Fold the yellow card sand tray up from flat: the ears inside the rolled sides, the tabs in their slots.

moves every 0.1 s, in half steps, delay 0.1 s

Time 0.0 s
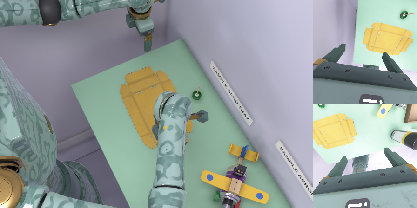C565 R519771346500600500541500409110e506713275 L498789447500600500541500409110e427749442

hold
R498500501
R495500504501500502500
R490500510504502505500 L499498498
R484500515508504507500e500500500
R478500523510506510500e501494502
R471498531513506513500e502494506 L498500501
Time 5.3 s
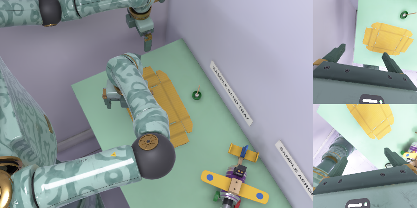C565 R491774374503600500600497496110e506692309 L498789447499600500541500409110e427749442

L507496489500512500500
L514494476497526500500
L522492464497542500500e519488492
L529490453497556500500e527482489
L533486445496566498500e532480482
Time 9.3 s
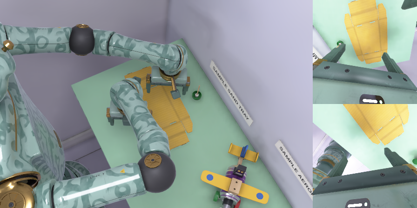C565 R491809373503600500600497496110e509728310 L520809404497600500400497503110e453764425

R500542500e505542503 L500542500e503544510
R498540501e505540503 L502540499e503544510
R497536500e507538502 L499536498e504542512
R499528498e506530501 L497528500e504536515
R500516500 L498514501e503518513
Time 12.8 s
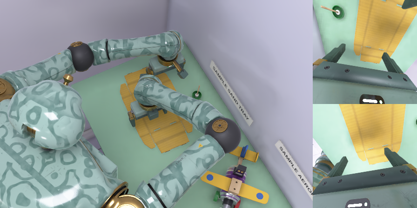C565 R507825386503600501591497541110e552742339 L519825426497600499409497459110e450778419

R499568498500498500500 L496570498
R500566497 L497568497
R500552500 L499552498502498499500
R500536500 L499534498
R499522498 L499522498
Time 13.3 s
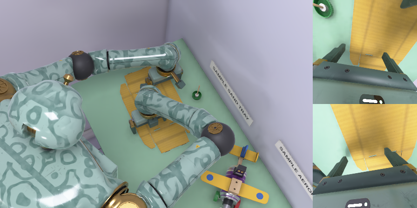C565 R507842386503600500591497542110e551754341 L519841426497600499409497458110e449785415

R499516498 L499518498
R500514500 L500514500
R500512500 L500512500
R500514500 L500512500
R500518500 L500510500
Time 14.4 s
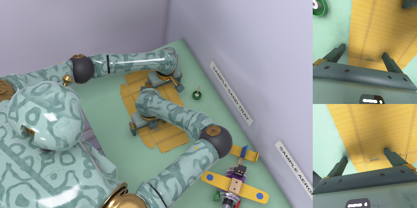C565 R507846386501600501590498543108e551757341 L518847426498600499410498457109e448787414

R491508489498478501500 L450508499502478499500
R486508483498472501500 L441508494502474499500
R482508478498470501500 L436508488502472499500
R481508477498470501500 L436508485500470500500
R481508480498470501500 L438508484500470500500
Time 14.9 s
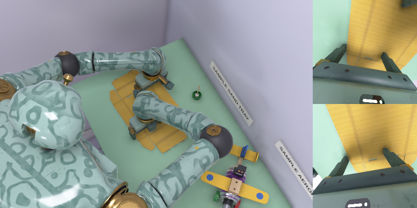C565 R504846383501600501580498560102e551757341 L506847424499600499420498440103e436792420

R484508480498470501500 L439508485502470499500
R485508484498474501500 L447508486502476499500
R489508486498480501500 L461508487500484500500
R492508491 L478508492500492500500
hold
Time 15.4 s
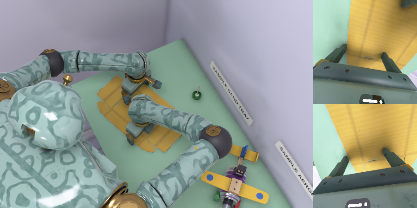C565 R501846380501600501566498575103e551758341 L493847421499600498435498424103e422796424

R499508496498498501500
L497508500
hold
R499508498498498501492 L497508500502500499492
R500512500498502501500 L499510498502502499500
R500514503498504501492 L499514496502504499492
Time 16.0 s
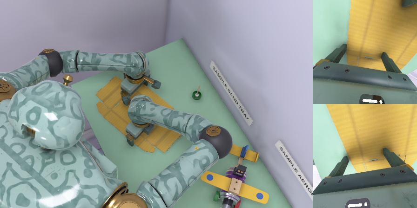C565 R501846380501600501565498576098e550758341 L493847421499600498435498424099e422796424

R500516503498504501492 L499516496
R501518504 L496518495502504499492
hold
hold
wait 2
R502516506497504503500 L498516494505504496500
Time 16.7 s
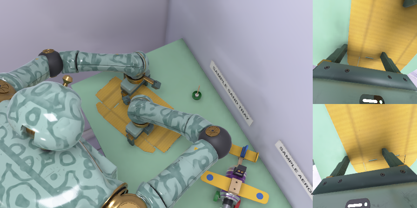C565 R501846380501600501565499576097e550758341 L493847421499600498435498424099e422796424

R502514506494504505500 L498514494508504494500
R502512506492504509500 L496512495508504494500
R502510506489504512500 L496512495508504494500
R502510506489504512500 L496512495509504492500
R502510506486504511500 L495510494510504490500
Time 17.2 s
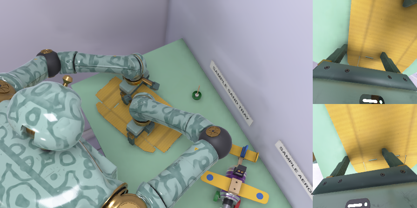C565 R501845380498600497565504576097e550758341 L493846421503600504435505424098e420796424

R503508507483504514500 L495510494513504487500
R503506507483504517500 L495508494516504487500
R505506509483504517500 L494508492516502487500
R505506509483504517492 L494508492514502489500
R501500504498500501500 L504502505498500501497
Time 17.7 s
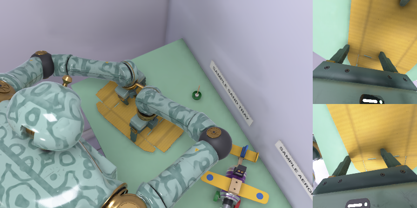C565 R502844381490599488566515574086e551759340 L492844419514598516436522427089e414799424

R498498501498500501505
hold
hold
hold
R500500500
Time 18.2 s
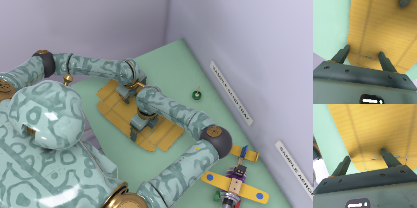C565 R501843382490599488566516574091e551758341 L493844420512598513435518426085e416798424

R500500500498500501497
R500504500497500505500 L499504498505500496500
R500506500493500508497 L495506497506500495503
R500508500490500510500 L495510497508502494500
R499510498488500510500 L495514494509502492500
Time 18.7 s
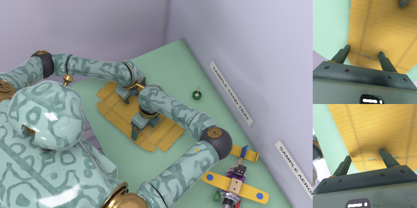C565 R502843382486598485565521573085e551759340 L493844420515598516435522427086e414799424

R502510499484500513500 L492512493511500491500
R503510500484500513500 L492512493511500488500
R503512500488500510500
L495516494
hold
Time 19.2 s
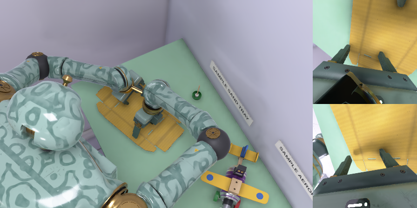C565 R502842382479595477563531571083e550761341 L492843419521595523437531429084e411800424

R502516499497500503500
R499514498498500501500 L497516497
R496514495502500499500 L501516502498502504500
R494514492505500496508 L504516505493502508507
R490514490509500492500 L506516508488500510500
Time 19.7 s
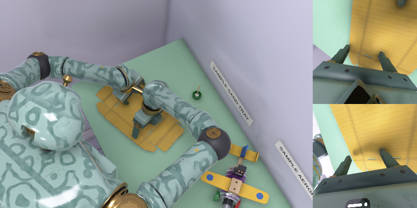C565 R502842382482596480564527572085e550760341 L492843419519596522436529429088e412800424

R490516490512500490510 L506520508484500513509
R492520491514498486500 L506522508483500517500
R495522491517498483500 L504524505480500519503
R495520491516498487500 L503522503483500514500
R495516494509500492500 L501518502489500509500
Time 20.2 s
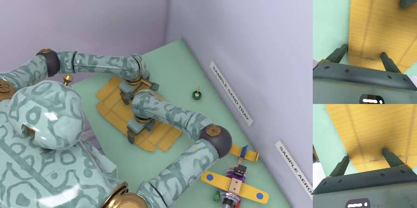C565 R500845381498600498566503575100e550758341 L494846421502600502433503426101e421796425

R495512494502500499500 L501514502
hold
hold
R500510497495498504497 L497512500505496496496
R503512500495496504491 L494514499505494496491
R504514502 L496516498505496496492
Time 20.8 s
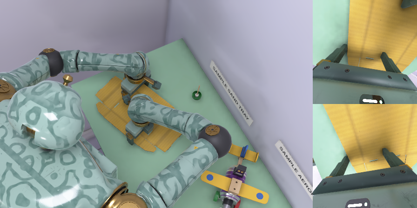C565 R500845381500600501566499575096e550758341 L493846421500600500434500425097e422795425

R504516502494498505491 L496518498
R505514503491498508500 L496516498508498494491
R505510503488498510500 L496512498511498491500
R505508503484500513500 L496510495514498489500
R507506505481500515500 L496508495517500486500
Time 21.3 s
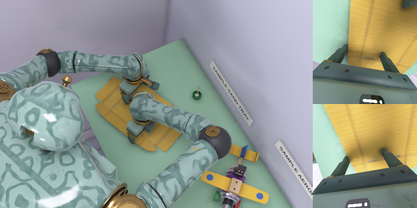C565 R501845381496600496565506576094e550758341 L493846421504600505435506424093e419796425

R509504508477500519500 L494504492522500480500
R510502510475500520492 L492502491525500477491
R509504511478502518500 L492504491525500480500
R508504509481502515491 L494506492519500485491
R509506511484502513500 L494508492512500490492
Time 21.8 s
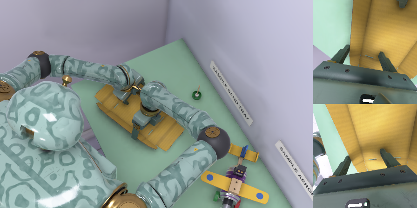C565 R502842382481595477561530573085e549760342 L492843419521595525438532428082e411800424

R508510509486502511491 L495510494508500494491
R509510511489502509500 L494512492506500495493
R509514508492502506491 L492512491505500493491
R510514510494502505500 L490514490506500495500
R500500503500500500500 L504500505498500501500
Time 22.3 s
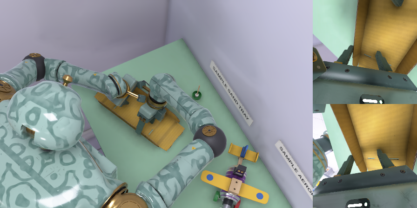C565 R503841384473591468558542570069e548762343 L490842417528590532441543431065e407802423

hold
L504500505497500503497
hold
hold
R500500500500500500503
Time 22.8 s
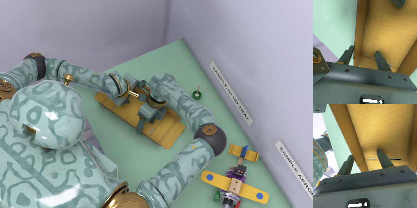C565 R503840384473591468558542570068e547762343 L491842418527591531441541431063e408801423

R501502502 L499502498500500500504
R503504500500502500500 L497504497
R503508500 L496506495500500500504
R504512502 L495510494
R505514503500502500492 L494514492501500502492
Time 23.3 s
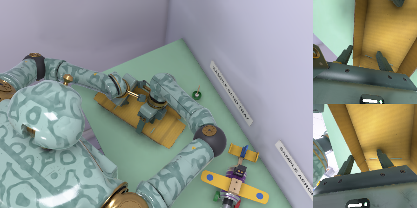C565 R503840384472590468558543569070e547762343 L491842418527591532441542431071e408801423

R508516507495502504500 L492514491504502499500
R509516508492502506500 L492514491505502496491
R510514510493500503491 L492512491505500496492
R509516508 L494514492503500497491
R505516506499500498493 L494514492498500501493
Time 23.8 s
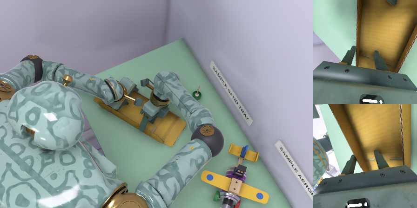C565 R505841386469588464557547567050e545764344 L489843415530588536442547433047e405803422

R506518508505500496500 L495516494494500505491
R505522506512500490493 L495522494486500511492
R507524505519500485500 L496522495480500516493
R504524502520500484495 L497524497477500519500
R504522502517500486500 L499524498480500516500
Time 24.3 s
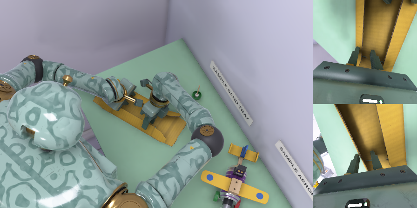C565 R506843387477594473561535571030e547763343 L488844414523594527439535429030e408802423

R501520502509500492500
hold
hold
R501520502500498497500
hold
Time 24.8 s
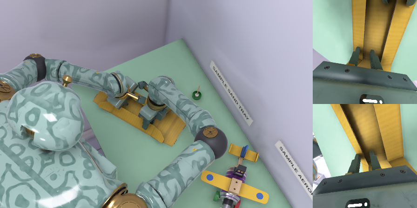C565 R506844387480596479563529572028e548762342 L487845413518596521437528427030e409801423

hold
hold
hold
hold
hold
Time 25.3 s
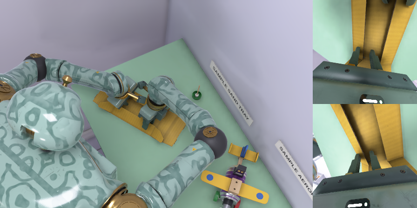C565 R506844387481596479562529573028e548762342 L487845413518596520437527427029e409801423

hold
hold
hold
R504518502489500506497
R507518505480500514493
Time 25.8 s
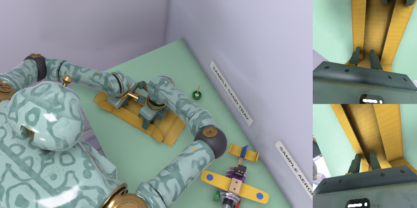C565 R506844387481596479563528573028e548762342 L487845413518596520437527427029e409801423

R508516507477500519500
R507518505478500518491
R504520505494500505491
R503522503507500492500
R501520502509502492500
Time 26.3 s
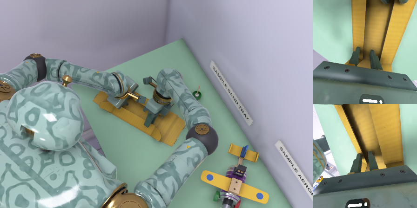C565 R507844389470589466557545568017e544766345 L487845413518596520437527427029e409801423

R500518500503502497500
R499514498494500505500 L501512502506500495500
R499508498483500511504 L500506500516500487503
R497504497480500514500 L499502498520498484500
R497502497481502515513 L499500498519498485509
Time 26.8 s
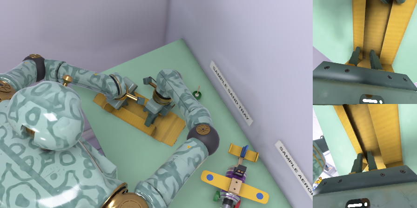C565 R507843389467586462556551566019e542768347 L487844413524593527439536429032e406803422

R495500494486502511500 L501500502516500487500
R498504494491500508513e492520499 L503502503512502490513
R494504489498500501500 L505500506
R496508488505500493514 L507506505498500501513
R491506486512500490500 L510506510492500506500
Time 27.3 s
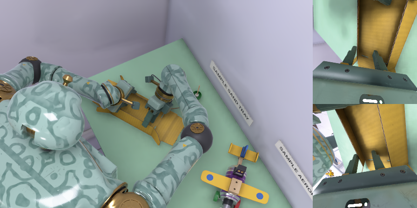C565 R506840387461581456552559562046e542769347 L488842415532587538443550434058e405803422

R494512487516500487506 L509512508489500509506
R491510486517500486500 L509508511488500510500
R493512488516500485505 L508508509489500509505
R493510488516500485500 L508506509489498509500
R494506489517500486506 L506504508489498509506
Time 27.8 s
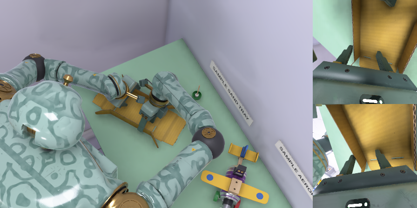C565 R504841385474592470560540569061e548765342 L490842416524593528439537430070e409801423

R494494489522500482500 L508494509484500515500
R497482493525498480500 L505482506477498519500
R499472493522492482500 L502470506477492516500
R503470495517486486500 L497468505480484514493
R506470501514482489500 L491466515483480514500
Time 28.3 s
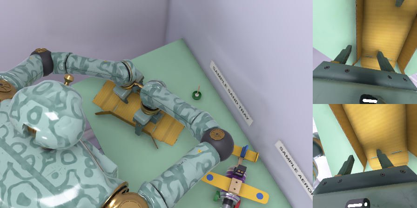C565 R503838383490599488562515577067e552757339 L491839418510599511439515423076e416795427

R510474510515482490497 L488468530484480513491
R518480529514486491500 L486478553488486507500
R525486550509490492500 L483486568491494505491
R523494551506496495500 L485492564
R517498540 L489496547497500503491
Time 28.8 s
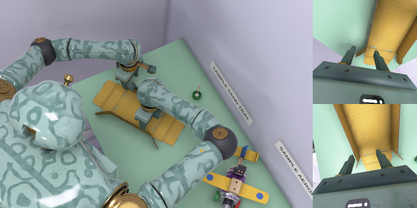C565 R508832391499600499552502585064e552754340 L487832430500600501448501415055e416788432

R509500518 L496498524
R504500505502500499500 L498500507500500500494
L499500498
L499500498
Le502506493
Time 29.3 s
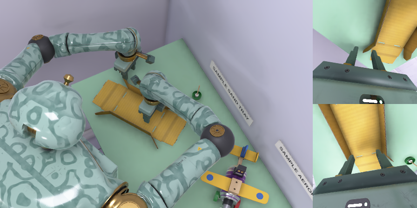C565 R510832394500600500552500585064e551755341 L487832435500600499448499415040e415787432

Le506520485
Le510534477
R499500498 Le511540473
Le512536470
hold
